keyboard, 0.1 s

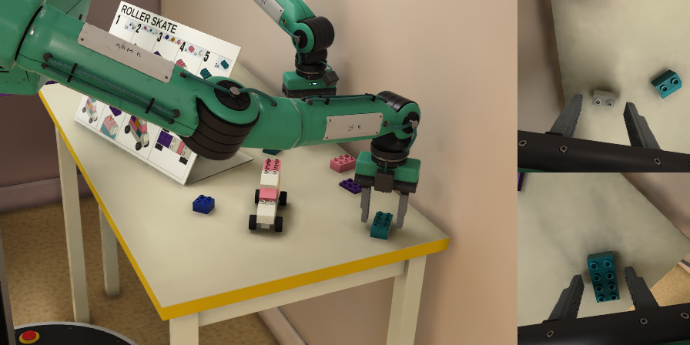R 251 773 1302, 0 100 0, 96 0 -29, 54. L 128 753 1674, -1 100 1, -97 -1 -24, 54. Base. Camera 799, 1 47 89, 100 -3 0

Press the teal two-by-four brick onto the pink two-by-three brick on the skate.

R> f2
